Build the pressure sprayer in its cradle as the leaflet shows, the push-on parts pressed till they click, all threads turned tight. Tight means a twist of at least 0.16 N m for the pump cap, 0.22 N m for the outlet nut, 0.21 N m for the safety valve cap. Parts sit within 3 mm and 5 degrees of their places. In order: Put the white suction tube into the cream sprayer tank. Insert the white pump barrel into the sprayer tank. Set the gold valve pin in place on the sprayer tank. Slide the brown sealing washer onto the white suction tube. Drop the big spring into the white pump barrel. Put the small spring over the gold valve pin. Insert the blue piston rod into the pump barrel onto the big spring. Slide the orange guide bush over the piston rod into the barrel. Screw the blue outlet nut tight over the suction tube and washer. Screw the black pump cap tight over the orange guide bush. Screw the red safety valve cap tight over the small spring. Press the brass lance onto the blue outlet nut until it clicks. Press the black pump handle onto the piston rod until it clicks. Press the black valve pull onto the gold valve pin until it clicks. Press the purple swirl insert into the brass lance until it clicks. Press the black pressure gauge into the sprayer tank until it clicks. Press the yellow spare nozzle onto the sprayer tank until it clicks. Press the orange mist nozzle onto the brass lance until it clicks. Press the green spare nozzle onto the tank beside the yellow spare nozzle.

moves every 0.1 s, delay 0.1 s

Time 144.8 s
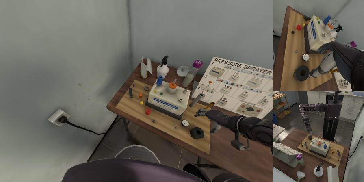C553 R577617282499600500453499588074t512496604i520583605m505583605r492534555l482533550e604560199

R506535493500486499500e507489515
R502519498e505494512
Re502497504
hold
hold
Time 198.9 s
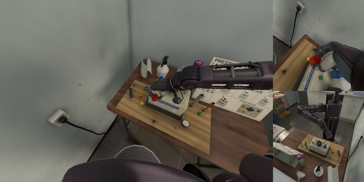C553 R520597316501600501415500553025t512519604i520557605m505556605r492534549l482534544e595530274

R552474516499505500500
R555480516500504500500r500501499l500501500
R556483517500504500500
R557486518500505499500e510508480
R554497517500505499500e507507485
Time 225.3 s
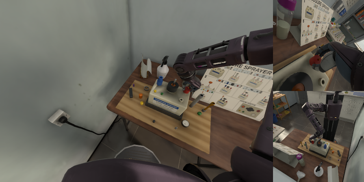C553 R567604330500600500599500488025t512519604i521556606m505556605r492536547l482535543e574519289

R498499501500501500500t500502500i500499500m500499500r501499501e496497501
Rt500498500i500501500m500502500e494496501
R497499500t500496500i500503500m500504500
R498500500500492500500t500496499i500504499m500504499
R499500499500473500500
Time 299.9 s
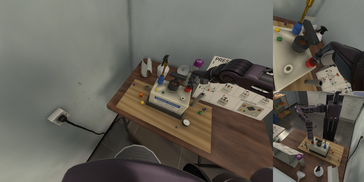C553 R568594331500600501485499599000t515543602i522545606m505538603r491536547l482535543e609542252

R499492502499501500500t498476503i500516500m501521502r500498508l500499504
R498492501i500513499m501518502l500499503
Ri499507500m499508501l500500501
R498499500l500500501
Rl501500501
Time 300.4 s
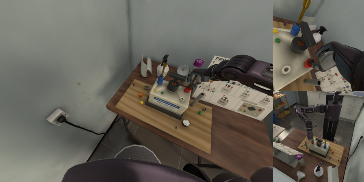C553 R567592331500600500486500599029t512519605i520560605m506560605r492534555l482533547e608541252

hold
Rl500500501
Rl500500502
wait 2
R498502498500502499500t500493500i500507500m500507500
R498502497501503500500
R498502497
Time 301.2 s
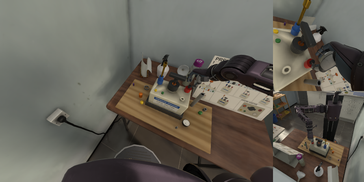C553 R567592331500600500487500599033t512517605i520562606m505562606r492534555l482533550e608541252

R499502498500501500500
R499507499
R499512499
R499516500
R499516500
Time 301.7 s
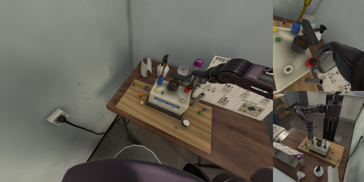C553 R567595330500600500489500599044t512511605i520567606m505567606r492534555l482533550e608542252

R499516500
R499514499e499501502
R499509499
hold
hold
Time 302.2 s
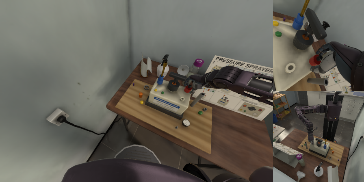C553 R567601330500600500489500599044t512511605i520567606m505567606r492534555l482533550e608542253

R499500500t500505500i500495500m500495500
Ri500497499m500497499
Ri500496500m500496500
Rt500505499i500498499m500497499
Rt500500499i500501500m501500500
Rt500499500i500499500m501500500
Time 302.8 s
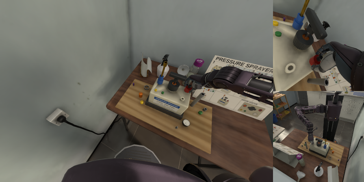C553 R567602330500600500489500599034t512517604i520563605m505563605r492534555l482533550e608543253

Rm500501500
Ri500499500
hold
R499499500t500505500i500496500m500495500
hold
Rt500505500i500496500
Rt500499500i500496500m500495500
Rt501507499i500497500m500497499
Rt502523493i499490497m499490496r500500498l500500498
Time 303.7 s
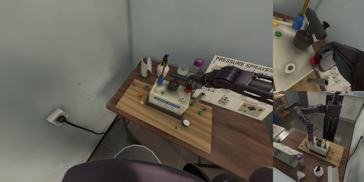C553 R567601330500600500489500599028t512518605i520558605m505558606r492534555l482533550e608542253

Rt504537484i498483494m499484492
Rt505540480i497481493m499482491r500500497l501500498
R499499500500502500500t504537483m500482493l501501498
R499499500500504500500t502529489i498486496m500486495r500500498
R499499501500505500500t503532487i498484495m500484494r500500498l500500498
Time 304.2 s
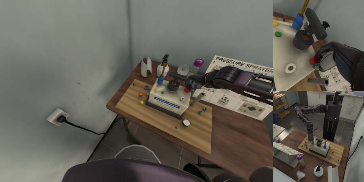C553 R567601330500600500490500600024t513521604i519557605m505558605r492534552l482534547e608543253

Rt503529489i499486496m499485494r500500498l500500498
Rr500500498
Rt504533486i498484495m499484493r500500498l500500498
Rt505537483i497483494m500482492r500501498
R499500500500501500500t505540480i497481493m500480491l500501498
R499500500500504500500r500501499
R499500500500508500500r500501499
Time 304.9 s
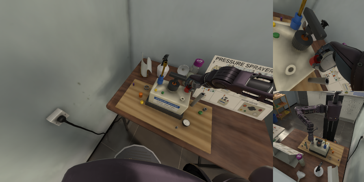C553 R567601330500600500494500600024t512521604i521556605m506557605r492534548l482534544e608543254

R499499500500510500500t504533486i497485495m498483493r500501499l500501499
R499499500500510500500t505529488i497487496m498485494
R500499500501510500500m499485494r500501499
R500500500501511500500t507531487i497486495
R500500500500511500500t508535484i496484494m500483492
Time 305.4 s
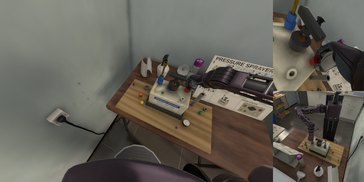C553 R567601330500600501511500599023t510521604i521556605m505558605r492536547l482535542e607543256

R499499500500511500500t510538481i496482493m499481491
R500499500500511500500t511539480i496481493m499479491
R500499500500511500500m499479490
R500499500499508500500t513539480
R500499500500506499500
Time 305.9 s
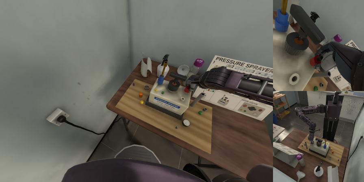C553 R567601330499600501527500596022t506522604i521555605m503557605r492536547l482535542e606543258

R501499500500505499500t516539480
R501499500500505500500
R501499500500504500500
R501499500500504500500
R499500500500499500500t517539479i496481492
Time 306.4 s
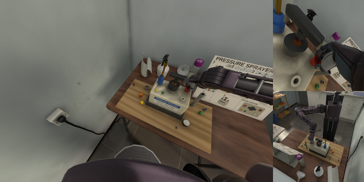C553 R567601330499600501532500595021t506522604i521555605m501557605r492536547l482535542e606543259

hold
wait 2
Rt517539479i495480492
Rt510522493i497490497m502489496
Rt500501500i501500500m500499500
Rt500498500i501502500m500502500
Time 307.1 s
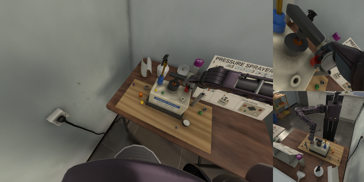C553 R566602330499600501531500595022t506521604i521555605m501557605r492536547l482535542e606543259

Rt501497500i500504500m499504500
Rt503490500i500511500m500511500r500500501l500500501
R499499499t506489500i499512500m502510500r500497503l501498504
R499489499500499499500t505493500i498507500m503505500r500498505l500499503
R499471499500496500500t504499500m503500500r500499503l500499503
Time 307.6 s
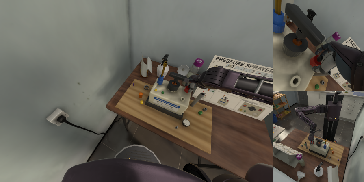C553 R567601330499600500532500595044t510511604i522567605m502568605r492534549l482534545e606542259

R498455500500494500500i499499500m502499500r500500502
R498447500m502499500r500501503
R496444501l501498503e497477497
R490444504r500500503l501499503e492470504
R479450510e485462513
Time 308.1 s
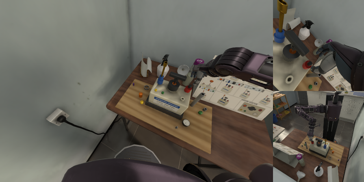C553 R566582330499600501526500596043t512511604i520567605m505567605r492535553l482533547e606536256

R466459517e475454523
R457471523r500499501l500500501e467455530
R451481526e462464536
R448491527
R448497528
